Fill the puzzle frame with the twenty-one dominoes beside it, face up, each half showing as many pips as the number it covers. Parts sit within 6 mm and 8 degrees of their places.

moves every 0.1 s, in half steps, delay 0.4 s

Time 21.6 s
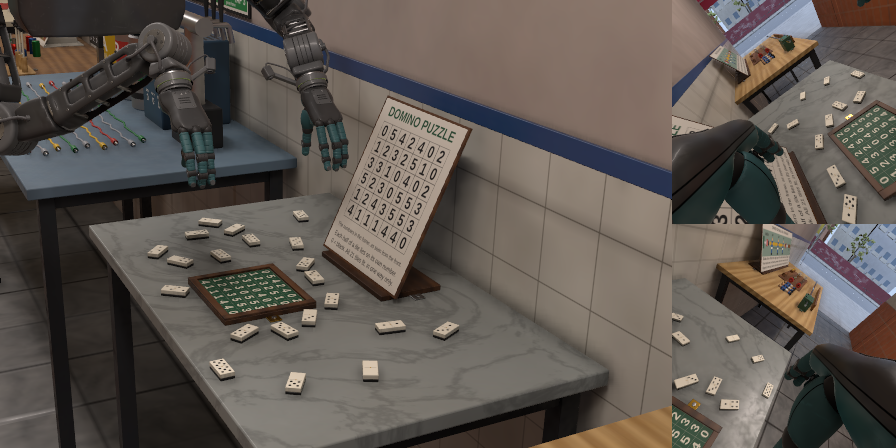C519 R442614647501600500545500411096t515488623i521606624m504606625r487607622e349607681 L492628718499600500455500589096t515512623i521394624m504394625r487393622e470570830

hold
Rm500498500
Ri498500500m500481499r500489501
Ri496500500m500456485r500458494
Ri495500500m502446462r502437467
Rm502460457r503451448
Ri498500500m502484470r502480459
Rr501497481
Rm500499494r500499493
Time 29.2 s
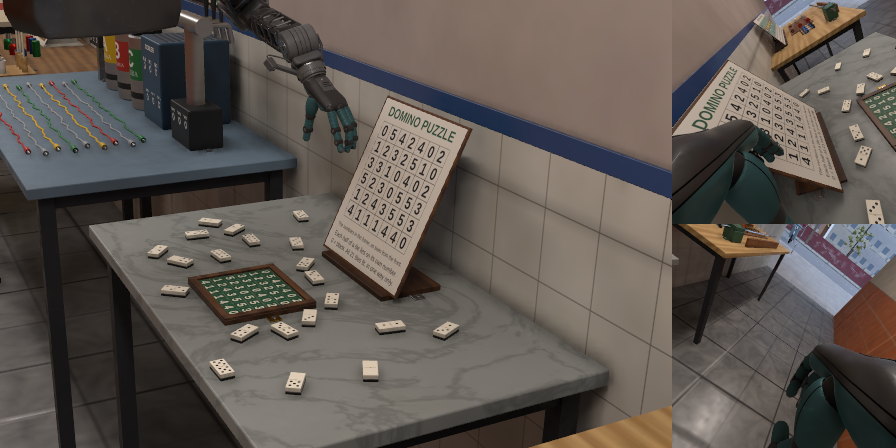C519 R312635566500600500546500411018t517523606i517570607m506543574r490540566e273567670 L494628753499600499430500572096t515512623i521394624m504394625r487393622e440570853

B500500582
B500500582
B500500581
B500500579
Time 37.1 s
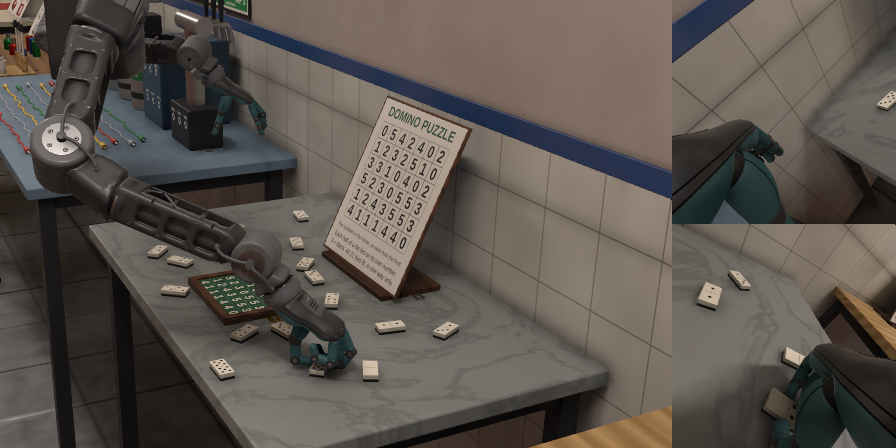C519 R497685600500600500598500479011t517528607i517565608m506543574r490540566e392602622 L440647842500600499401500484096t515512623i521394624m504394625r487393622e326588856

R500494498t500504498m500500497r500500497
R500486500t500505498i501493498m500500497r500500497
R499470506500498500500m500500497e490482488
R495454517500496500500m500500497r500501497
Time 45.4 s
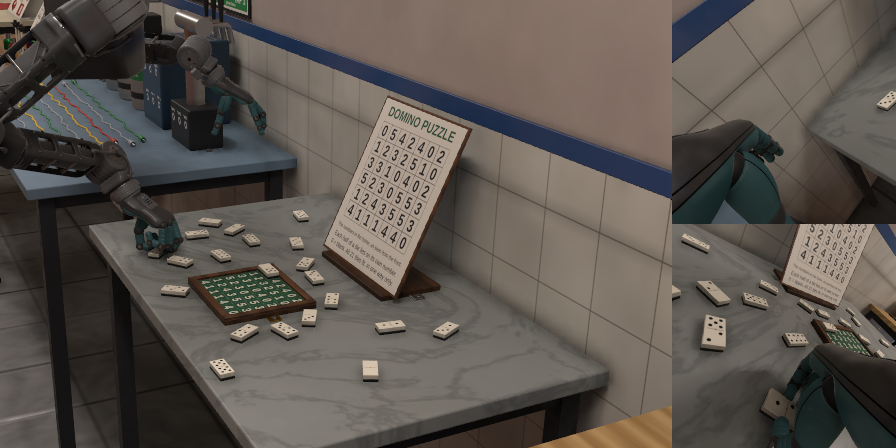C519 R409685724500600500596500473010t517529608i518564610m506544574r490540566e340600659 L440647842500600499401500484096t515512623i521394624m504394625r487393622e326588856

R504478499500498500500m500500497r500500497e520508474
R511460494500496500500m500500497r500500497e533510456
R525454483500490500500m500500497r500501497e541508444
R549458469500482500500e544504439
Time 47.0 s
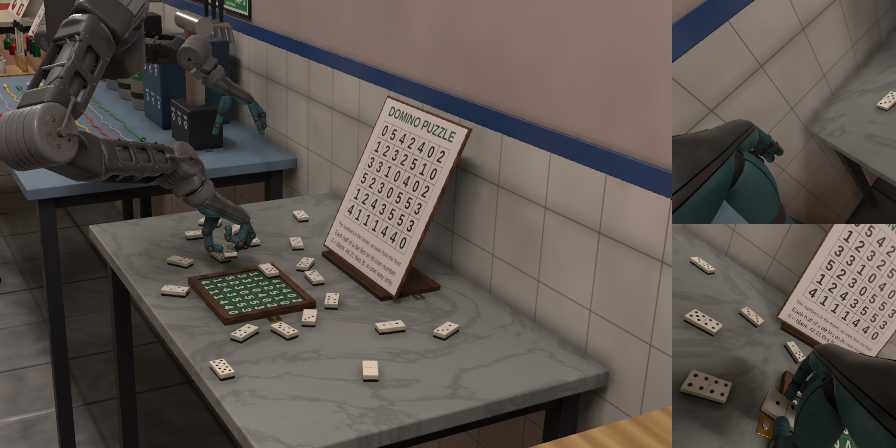C519 R453674698500600499595500531011t517528607i518564609m507544563r490542556e386593617 L440647842500600499401500484096t515512623i521394624m504394625r487393622e326588856

hold
hold
hold
R500504500
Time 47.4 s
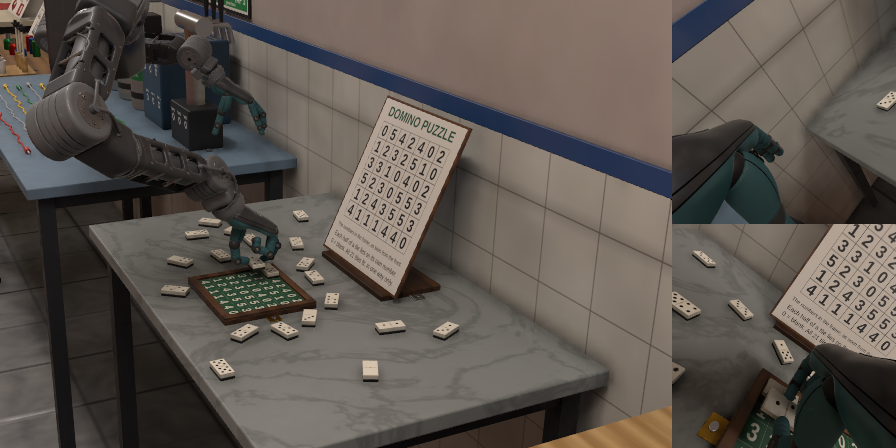C519 R464676691500600500589500545011t518528607i518564609m507544563r490542556e399586611 L440647842500600499401500484096t515512623i521394624m504394625r487393622e327588856

R500510500500498500500
R500514502
R500514502
R505510505
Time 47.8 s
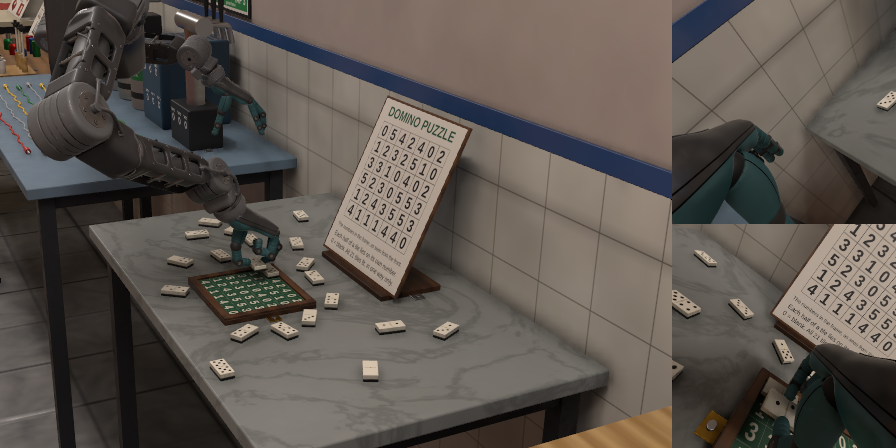C519 R465677691500600500589500545011t518528607i518564609m507544563r490542556e399586612 L440647842500600499401500484096t515512623i521394624m504394625r487393622e327588856

R507506507503500495500
R503506506511500482500
R497506505517500469500
R495506505515500471500
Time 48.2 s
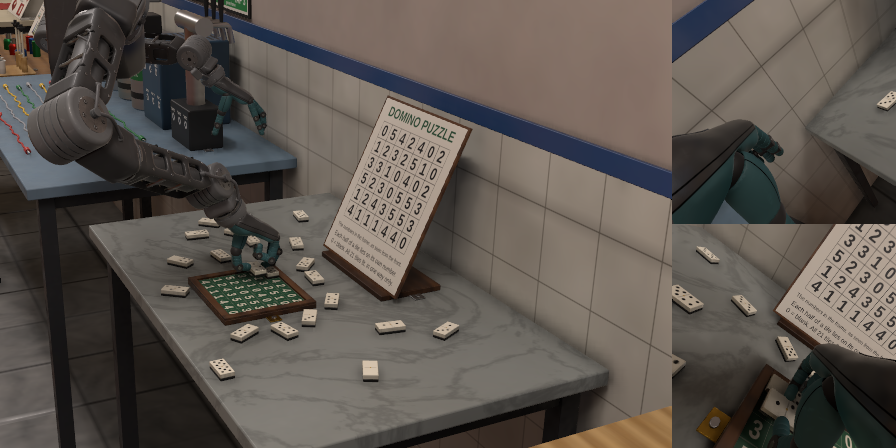C519 R465680691500600500589500546011t518528607i518564609m507544563r490542556e399588612 L440647842500600499401500484096t515512623i521394624m504394625r487393622e327588856

R497506505511500480500
hold
hold
hold
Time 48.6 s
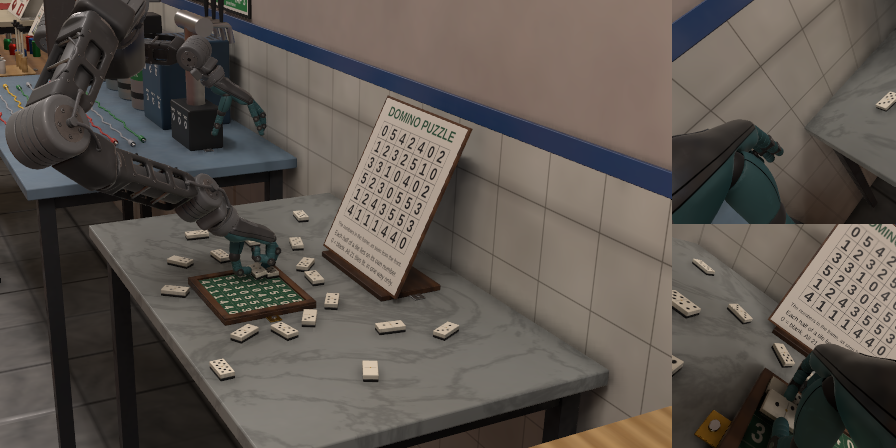C519 R465681692515599508587483545011t518527607i518563608m507544563r490542556e389591615 L440647842500600499401500484096t515512623i521394624m504394625r487393622e327588856

Rt500503498i501497499
R502500502t500501500i500499500
R502498502t500498500i500502500
R502496502t499495501i499504500
R502490502t499494500i499508499m500500503r500499502
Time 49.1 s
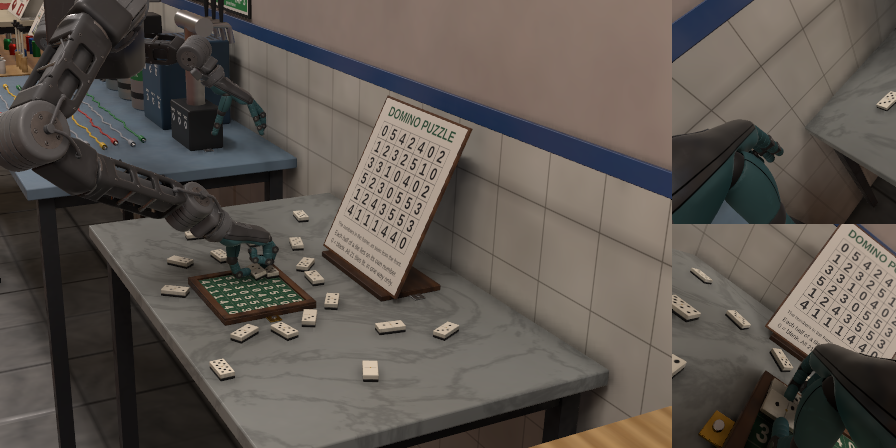C519 R465681692521597511586476545011t518527607i518563608m507544563r490542556e380594619 L440647842500600499401500484096t515512623i521394624m504394625r487393622e326588856

R500484502t499495499i499506500m500500506r500499505
R501478506t500500498i500503500m500499507r500499505
R507474517498504502500t500502499m500500506r500499506
R517476538497508505500m500500505r500499505
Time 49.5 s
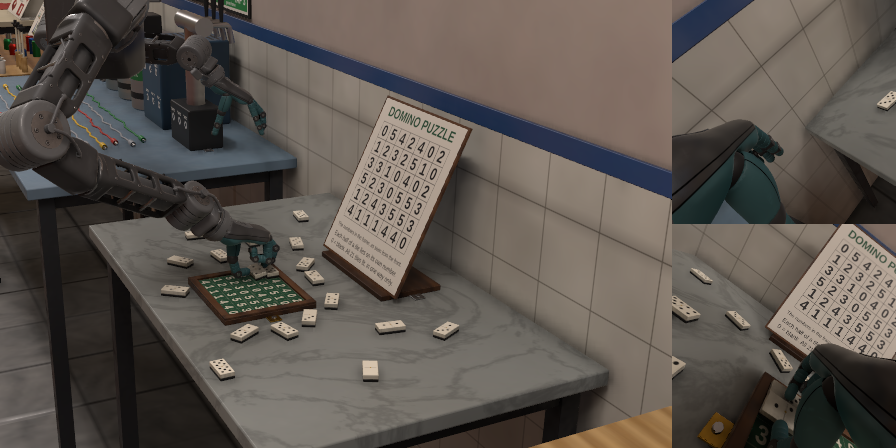C519 R465680693521597511586476545016t517524608i517566608m507544563r490542556e380594619 L440647842500600499401500484096t515512623i521394624m504394625r487393622e327588856

R525482561495512507500e540546521
R534490585494516511500t500501500r500500502
R540496600494520513500
R542498608495520515500
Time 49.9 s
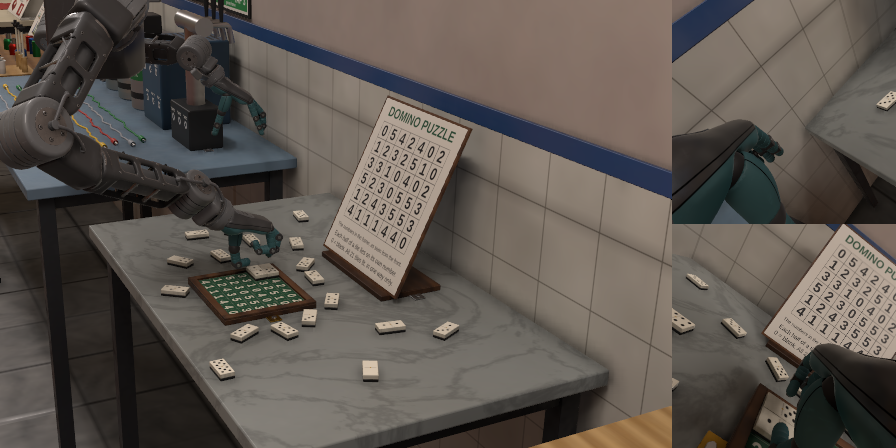C519 R466675695520597510587478543019t517522607i517571608m507543572r490541563e382592617 L440647842500600499401500484096t515512623i521394624m504394625r487393622e326588856

R541502606495518515500
R540506597494518513500
R534512585496516513500e541556604
R523518563497512509500
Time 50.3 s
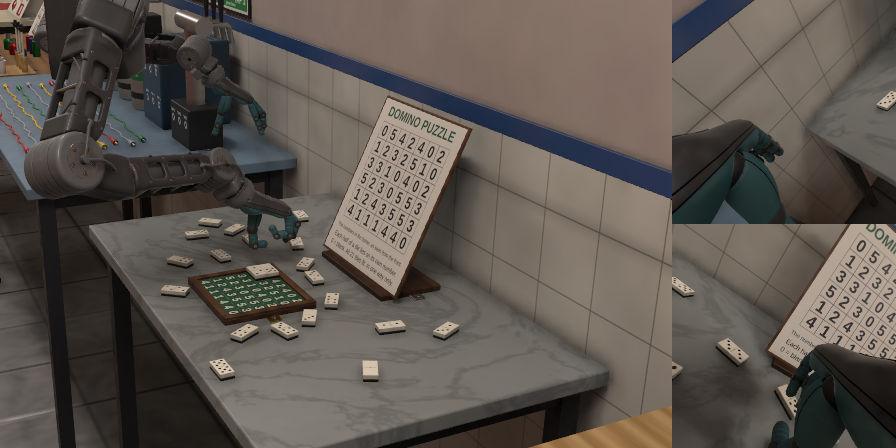C519 R474674714512599504594487532018t517524607i517571608m507543574r490540566e390608628 L440647842500600499401500484096t515512623i521394624m504394625r487393622e327588856

R517522540499508506500
R507524517
R501520504
R500512498
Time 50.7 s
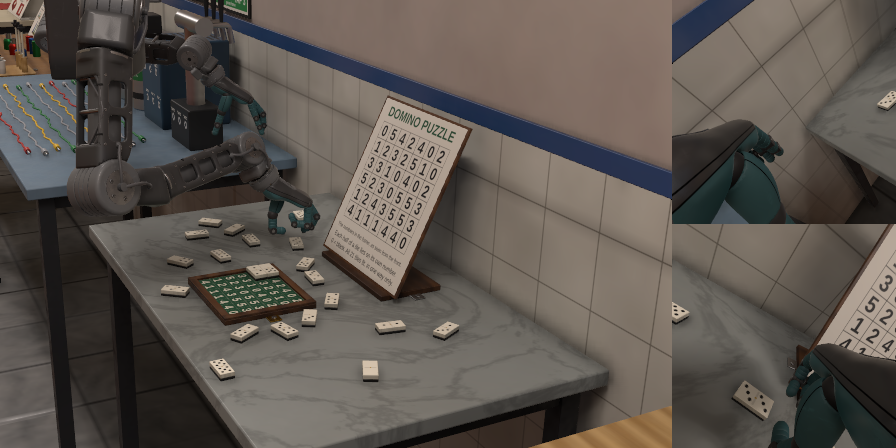C519 R481675734502600500598498520018t517524607i517571608m507543574r490540566e400626653 L440647843500600499401500484096t515512623i521394624m504394625r487393622e327588856

hold
hold
hold
R498506511
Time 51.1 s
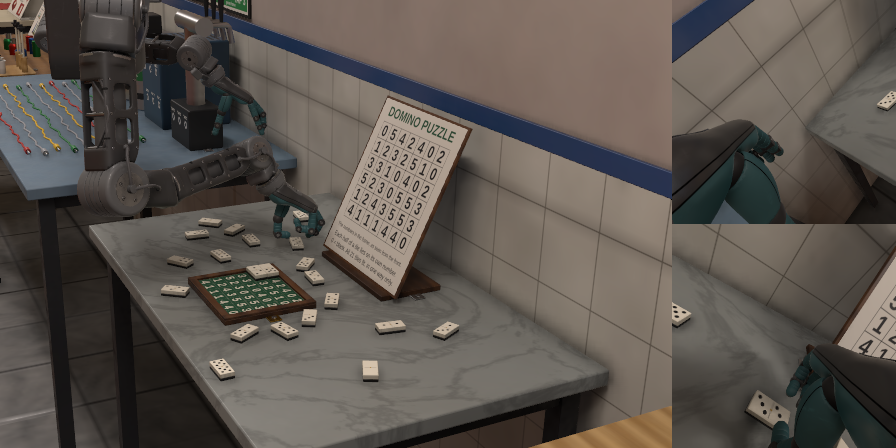C519 R483680738500600500598500518018t517524607i517571608m507543574r490540566e402629661 L440647842500600499401500484096t515512623i521394624m504394625r487393622e327588856

R498514521
R499518518
R499520506
R500514498
hold
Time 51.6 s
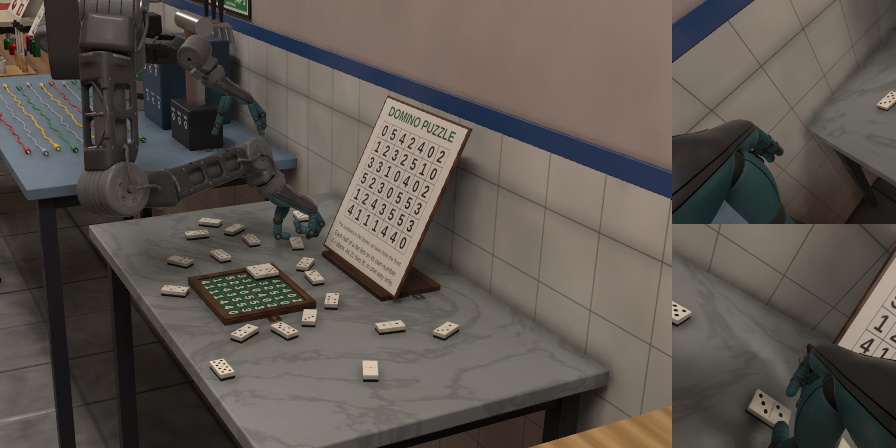C519 R483681738500600500598500518018t517524607i517571608m507543574r490540566e402629661 L440647842500600499401500484096t515512623i521394624m504394625r487393622e326588856

hold
hold
Rt501511500i501488500
hold
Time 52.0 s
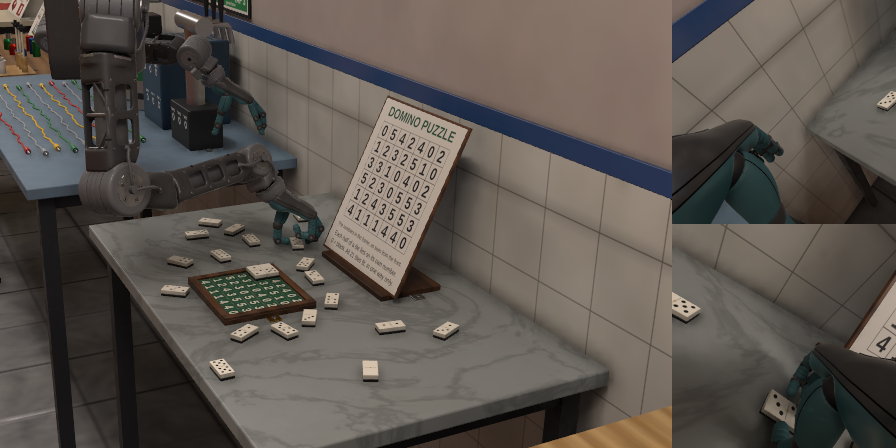C519 R483685741500600500598500518018t517524607i517571608m507543574r490540566e402629663 L440647842500600499401500484096t515512623i521394624m504394625r487393622e327588856

Rt501510500i501492500
Rt500498498i501498498
Rt500500497i501496496m500500498r500500498
Rt500503497i501494496m500500497r500500497
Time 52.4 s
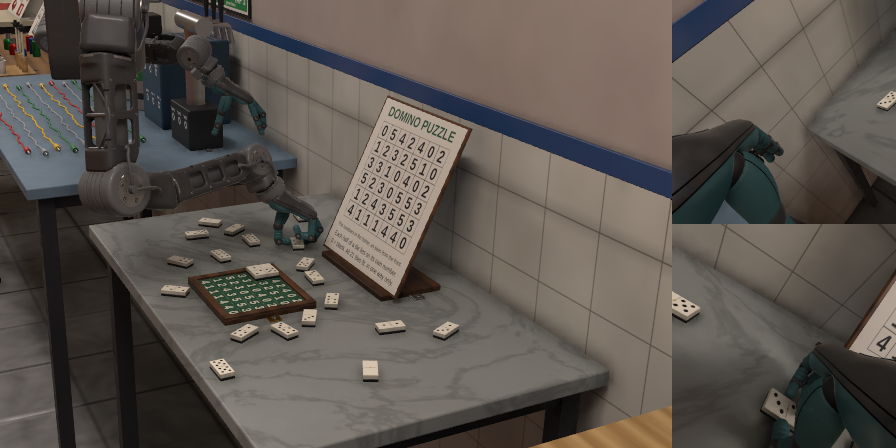C519 R483685741500600500598500518011t517528607i517565608m507543574r490540566e402629663 L440647842500600499401500484096t515512623i521394624m504394625r487393622e326588856

R500498500m500500497r500500497
R500492500t501506498i501493498m500500497r500500497
R500478498m500500497r500500497
R497460492500498500500t500505498m500500497r500500497
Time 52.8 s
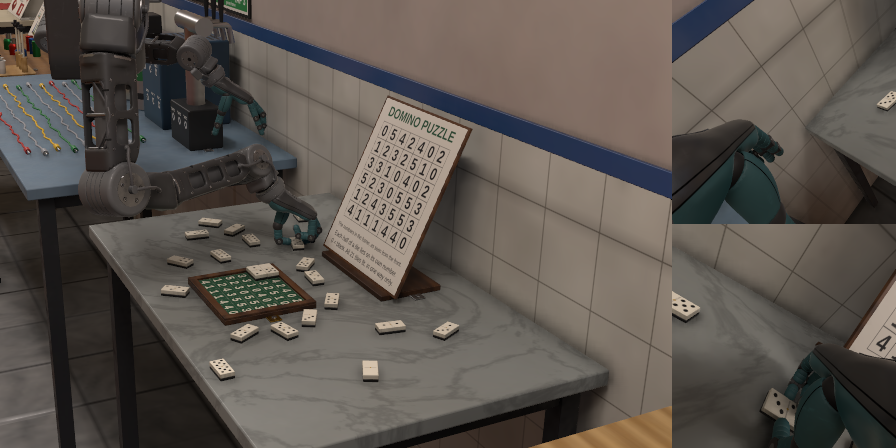C519 R483685741500600500598500518012t517527606i518563607m507544573r490540565e402629663 L440647842500600499401500484096t515512623i521394624m504394625r487393622e326588856

R490452475500496500500m500500497r500501497
R479456453500492500500
R469470430498490500500m500500497r500501497e483466418
R462486413498488500500
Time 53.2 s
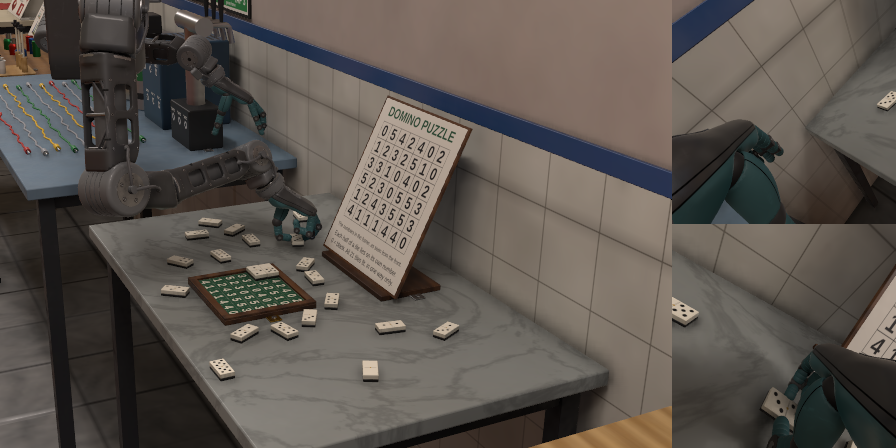C519 R482681740500600500598500518010t518528607i518564608m507544569r490540561e402629663 L440647842500600499401500484096t515512623i521394624m504394625r487393622e326588856

R459496406500484500500
R456498402500484502500m500501498r500501499
R456500402500484502500
R458500402500486500500
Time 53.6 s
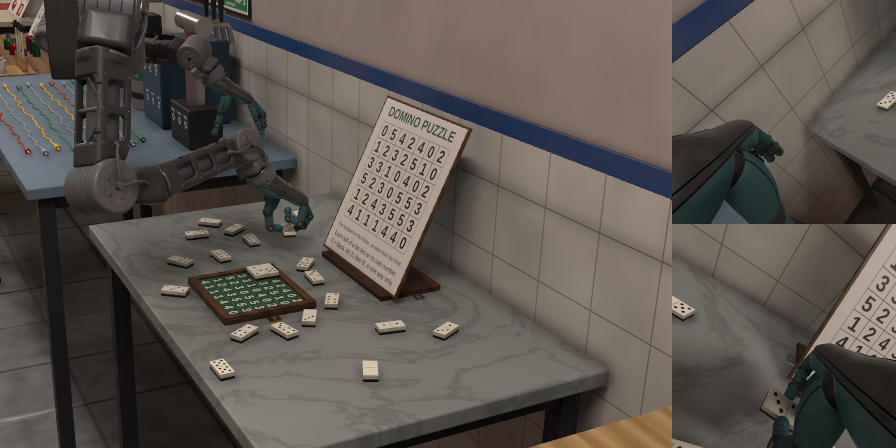C519 R477673728500600499597500524010t518528607i518564608m507544565r490542557e399625651 L440647842500600499401500484096t515512623i521394624m504394625r487393622e326588856

R459504408500486500500
R463508417500486500500
R470512434500490502500
R480516455500494502500
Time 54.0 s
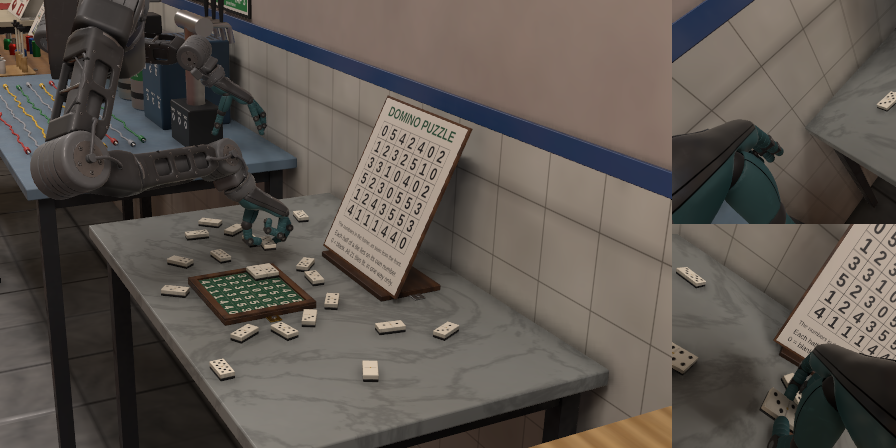C519 R467673707500600500593500536011t518528607i518564608m507545563r490543556e393608628 L440647842500600499401500484096t515512623i521394624m504394625r487393622e326588856

R487516474500496500500
hold
hold
hold
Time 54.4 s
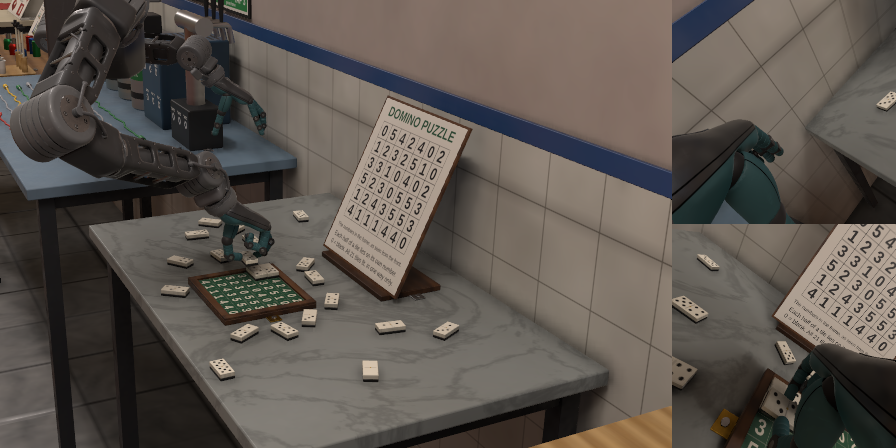C519 R460675691500600500590500544011t518528607i518564608m507545563r490543556e392587613 L440647842500600499401500484096t515512623i521394624m504394625r487393622e326588856

hold
R502508500500498500500
R504514499498498498500
R502516500
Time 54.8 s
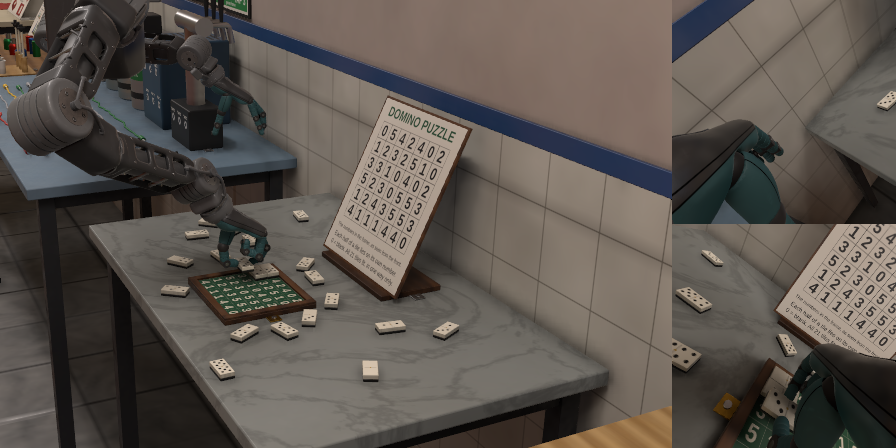C519 R459676688500600500589500545011t518528607i518564608m507545563r490543556e392584611 L440647842500600499401500484096t515512623i521394624m504394625r487393622e326588856

R500514502
R505510503
R507506505501500496500
R503504506511500480500
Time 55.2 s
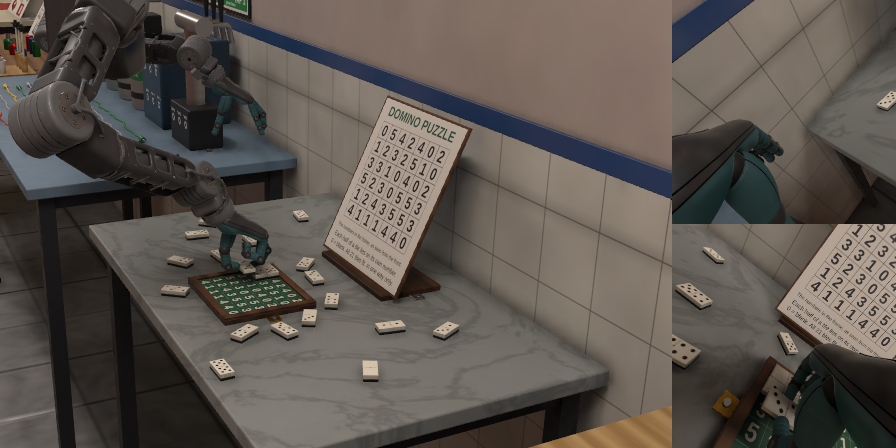C519 R459678688501600499589500546011t518528607i518564608m507545563r490543556e392585612 L440647842500600499401500484096t515512623i521394624m504394625r487393622e327588856

R499506504520500464500
R497506505519500468500
R497506505511500480500
R500504502504500489500
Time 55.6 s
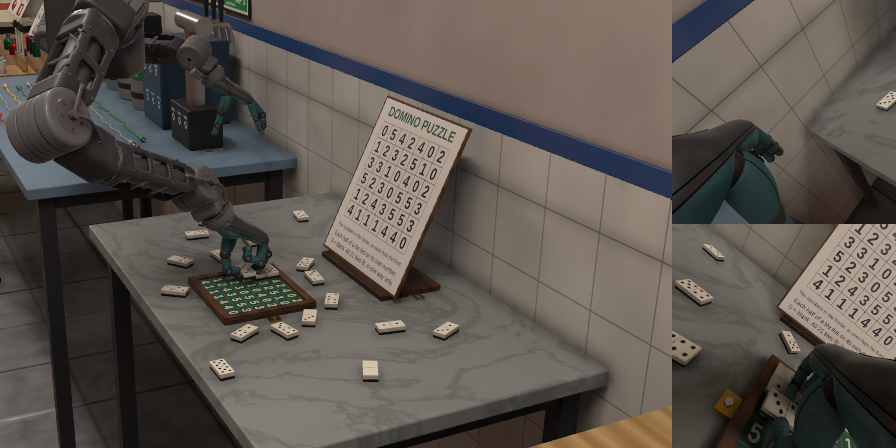C519 R460680689504600500589497546011t518527607i518563608m507545563r490543556e390588613 L440647842500600499401500484096t515512623i521394624m504394625r487393622e327588856

hold
hold
Rt500504498i501495498
R502500502t500501499i500498499
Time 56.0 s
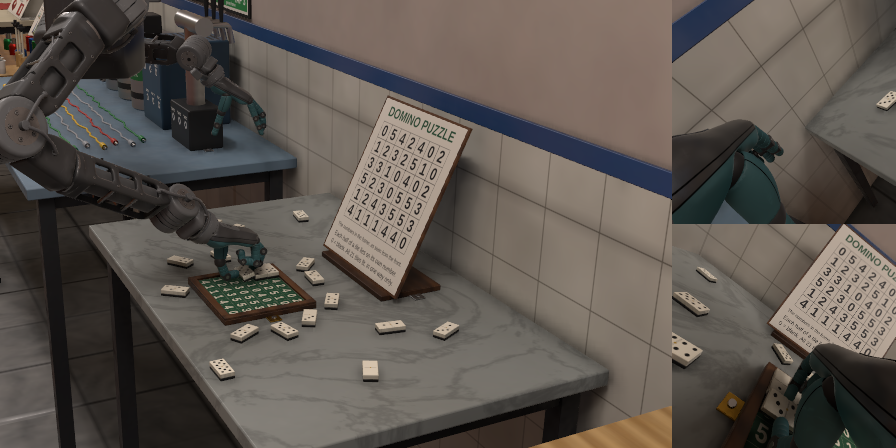C519 R459681689524597510586474544011t518528607i518563608m507545563r490543556e371593622 L440647842500600499401500484096t515512623i521394624m504394625r487393622e326588856

R502498502t500499500i500501500
R503496504t500496500i500503500
R502490502t499494501i499505500
R504482501t499495501i499506500m500499505r500498504
R508476497498502502500t499499499m500498507r500499505
R514474489499506504500t500502499m500498507r500500506e530478474
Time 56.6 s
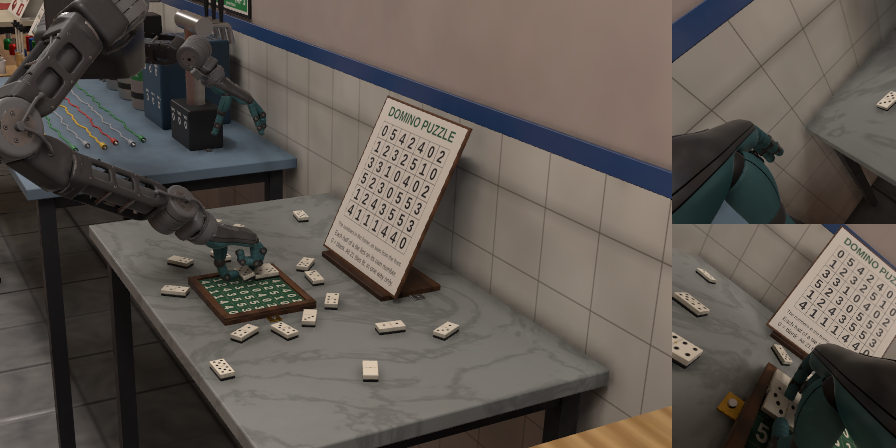C519 R459681689524596510586474544013t518526607i518564608m507545563r490543556e369593623 L440647842500600499401500484096t515512623i521394624m504394625r487393622e327588856

R537474479496514509500t500502499m500500506r500499506e553480466
R559480467493520516500t500501499e576488468
R584488457494528521500m500501503r500499503e597494473
R598494446492534526500e604500481
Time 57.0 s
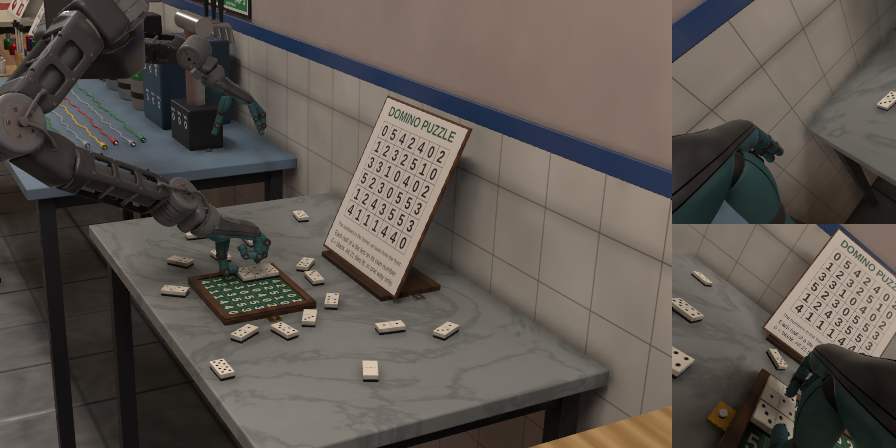C519 R461677689523597510587475543020t517522607i517570608m507543568r490541560e370591621 L440647842500600499401500484096t515512623i521394624m504394625r487393622e326588856

R603498441492538526500e598506493
R602502443495538527500e587518507
R592506447496534525500
R581512455498530523500
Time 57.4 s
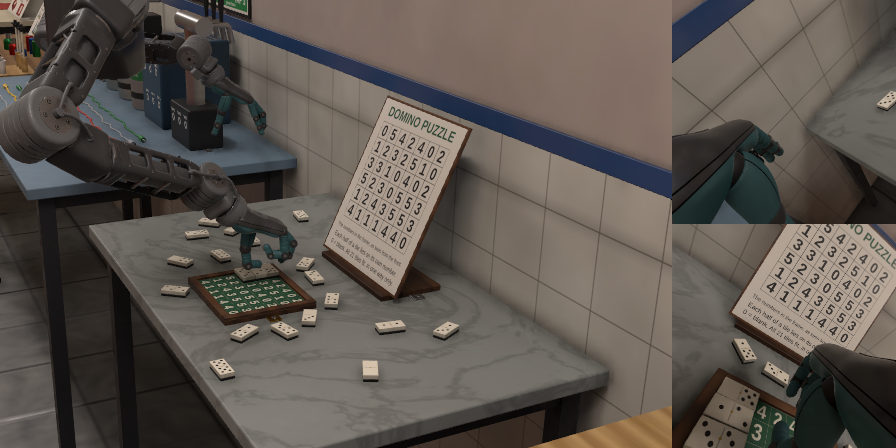C519 R475673681512599503595488528018t517523606i517570608m507543574r490540566e386588614 L440647842500600499401500484096t515512623i521394624m504394625r487393622e326588856

R559516467499522516500
R539520479500514510500
R518522489
R506520497500502500500
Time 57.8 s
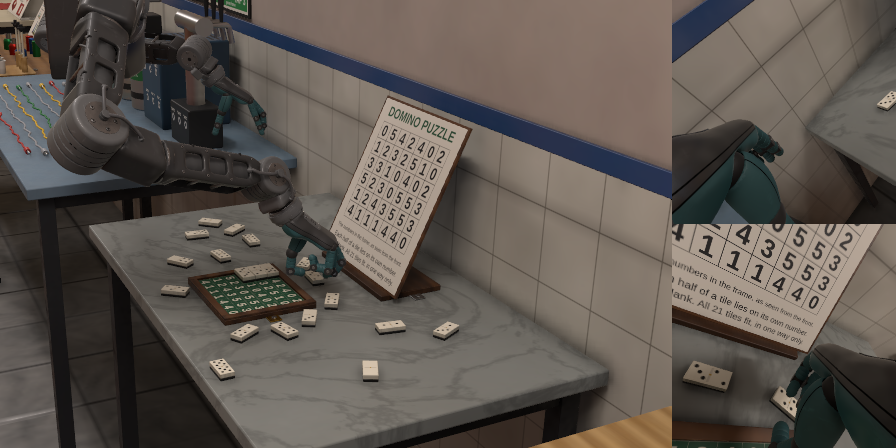C519 R495674668492600499600508502019t517523606i517570608m507543574r490540566e404592615 L440647842500600499401500484096t515512623i521394624m504394625r487393622e327588856

hold
hold
R500500500
hold
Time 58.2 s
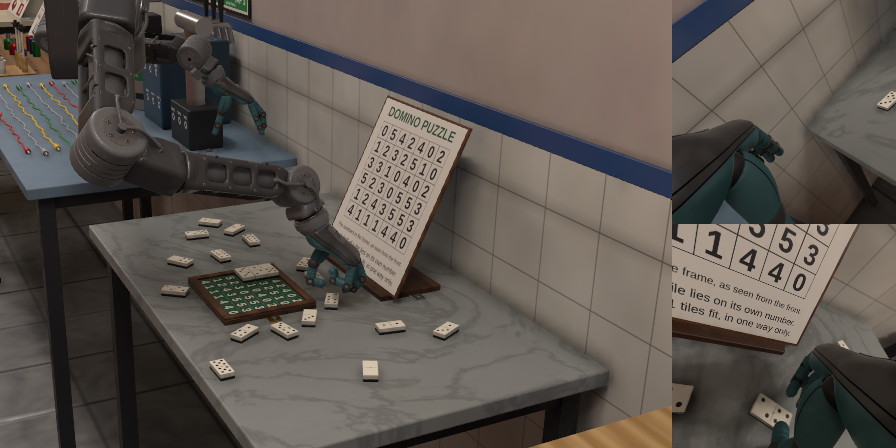C519 R502678664485599501599515493019t517523606i517570608m507543574r490540566e411598619 L440647842500600499401500484096t515512623i521394624m504394625r487393622e327588856

R500502502
R502510512
R504520522
R501526518
R499524506
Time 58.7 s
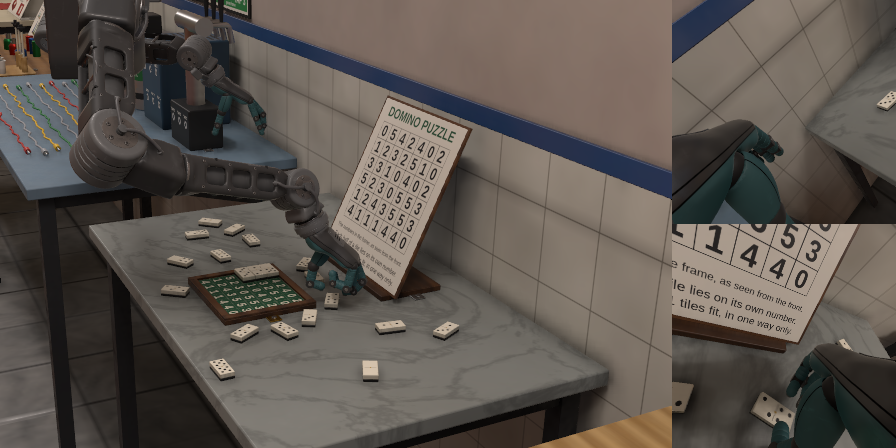C519 R502679664485599501599515493019t517523606i517570608m507543574r490540566e411599620 L440647842500600499401500484096t515512623i521394624m504394625r487393622e327588856

R500514500
hold
R500500500
hold
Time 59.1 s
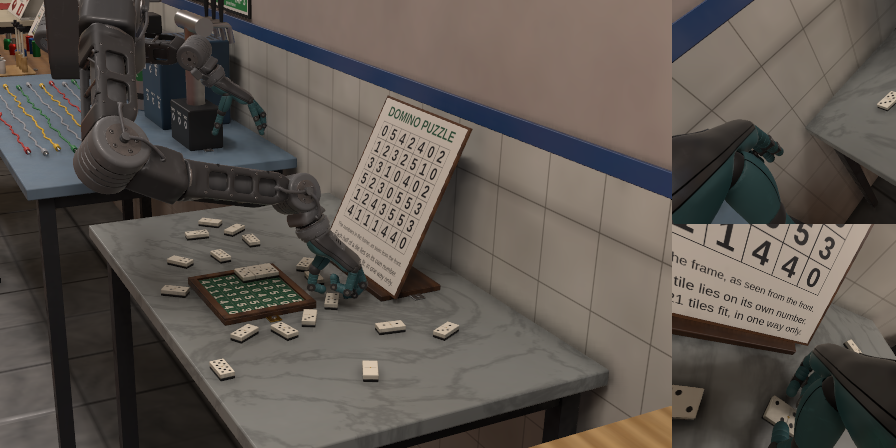C519 R503683668485599501599515492019t517523606i517570608m507543574r490540566e411602623 L440647843500600499401500484096t515512623i521394624m504394625r487393622e326588856

Rt501506500i501494500
Rt501512500i502488500
Ri501489500
Rt500503500i500499499
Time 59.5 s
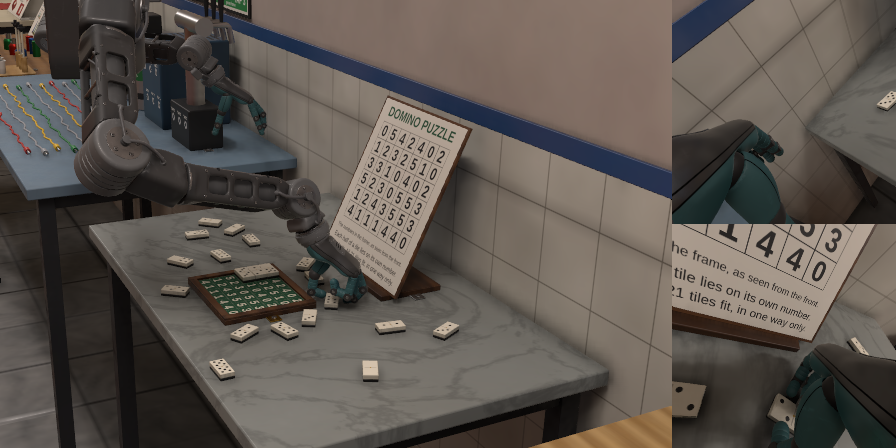C519 R503685668485599501599515493018t517523606i517570608m507543574r490540566e411603624 L440647842500600499401500484096t515512623i521394624m504394625r487393622e327588856

Rt500499498i501498497m500500499r500500499
Rt500501497i501495496m500500497r500500497
Rt500503498i501494497
R500496500t500504498m500500497r500500497
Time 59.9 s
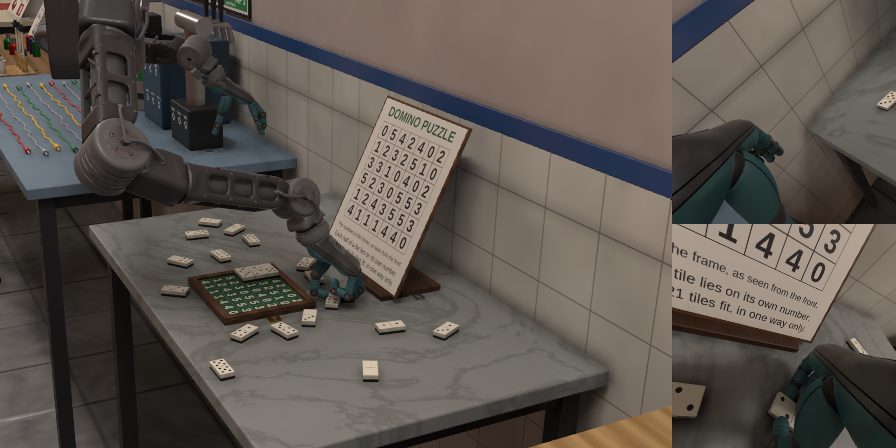C519 R503684668485599501599515493010t517528608i517564610m507543574r490540566e411603624 L440647842500600499401500484096t515512623i521394624m504394625r487393622e326588856

R500486500t500505498i501493497m500500497r500500497
R500468500500494500500t500505498m500500497
R498454502500486500500i501492497m500500497r500500497
R494454503500472500500
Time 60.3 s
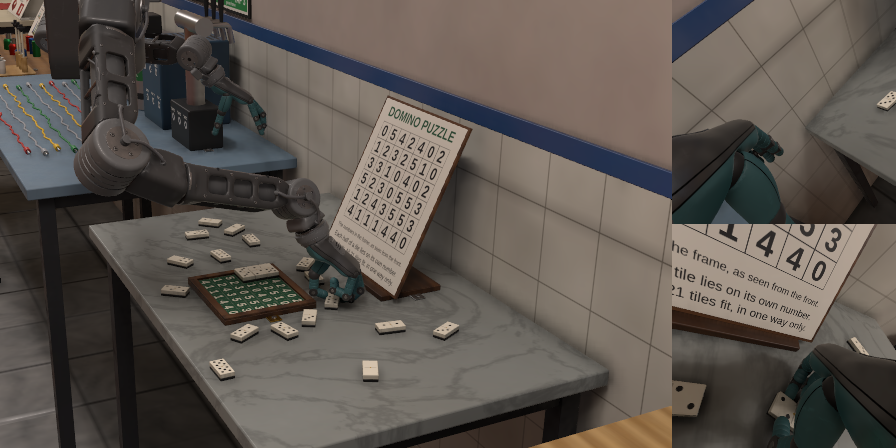C519 R502685668485599501599515493011t518528606i518564608m507543571r490540563e411603624 L440647842500600499401500484096t515512623i521394624m504394625r487393622e326588856

R489464506500454502500m500500497r500501497
R483478509500436502500
R481488509502424502500m500500497r500501498
R479496510502420502500
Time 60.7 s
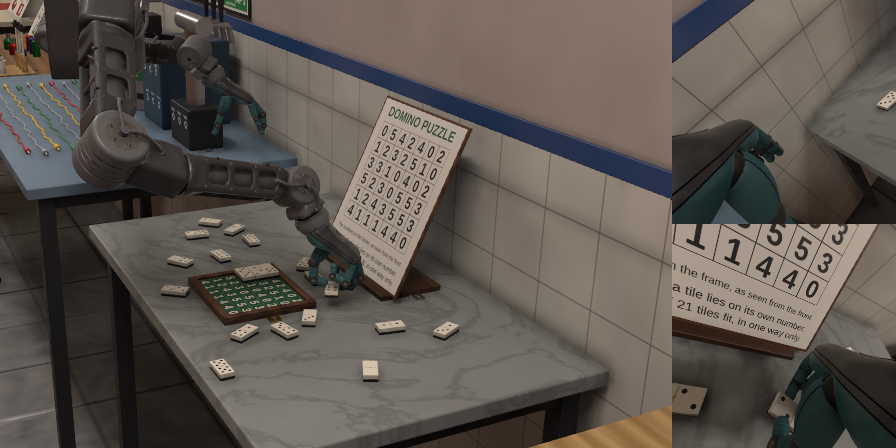C519 R502677668485599499599515500011t518528606i517564608m507544567r490540559e412599621 L440647842500600499401500484096t515512623i521394624m504394625r487393622e326588856

R479498510502418502500
R480500512502418502500m500501499r500502499
R480500512502418502500
R480500512502418502500
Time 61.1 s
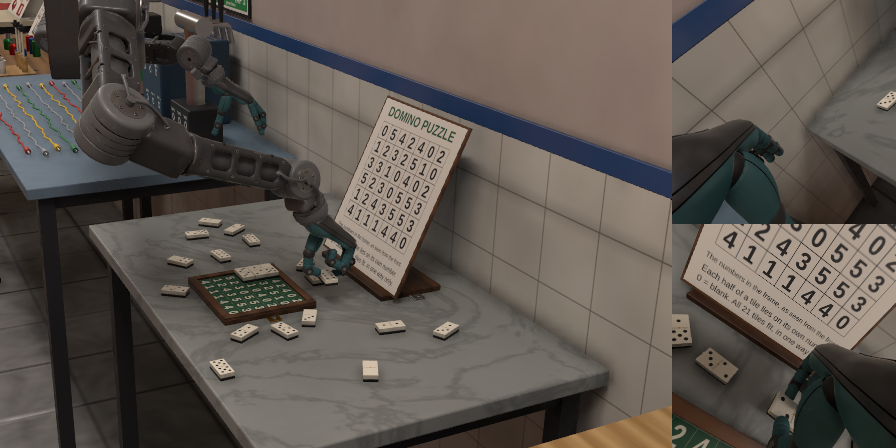C519 R498673670487599492587515548011t518528606i517564608m507544564r490541557e415587614 L440647842500600499401500484096t515512623i521394624m504394625r487393622e327588856

R480500512502418502500
R480500512500418502500
R480500512500418500500
R479500510500418500500
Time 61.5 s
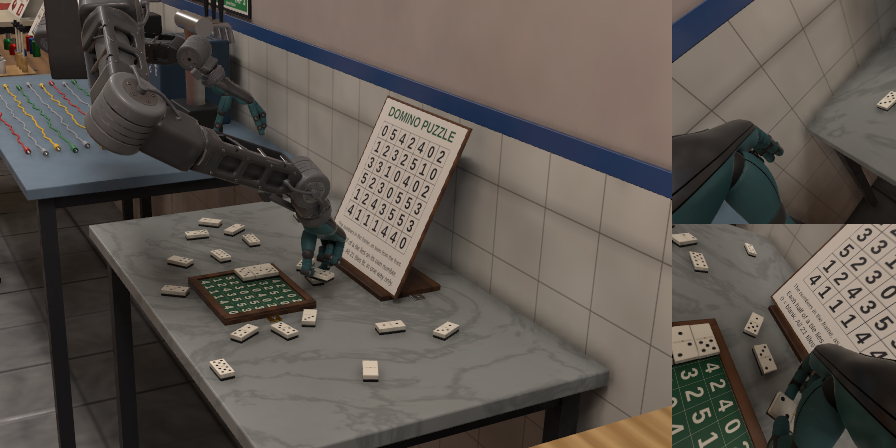C519 R494673672494599486543515589011t518528607i517564608m507545563r490543556e420583613 L440647842500600499401500484096t515512623i521394624m504394625r487393622e326588856

R479500508500418502500
R481500507500418502500
R481500509500418502500
R479500510500420502500
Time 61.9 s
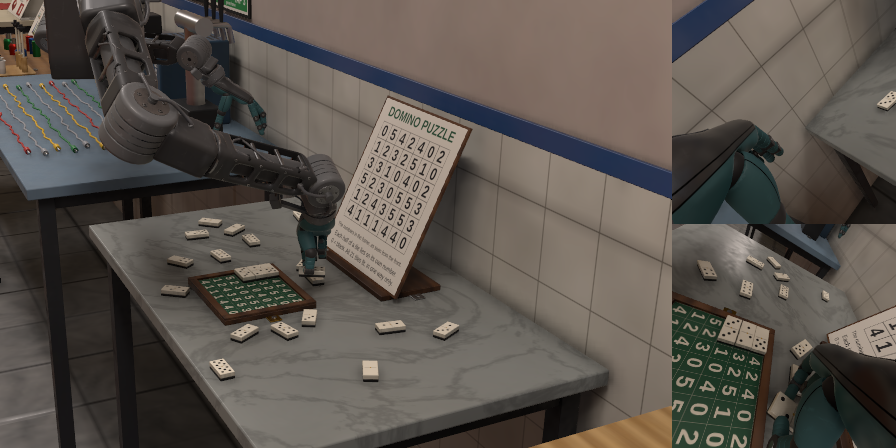C519 R490673675503599485483515597011t518528607i517564608m507545563r490543556e424587616 L440647842500600499401500484096t515512623i521394624m504394625r487393622e327588856

R479500508500420500500
R481500507500418500500
R481500507500418500500
R481500509500420502500
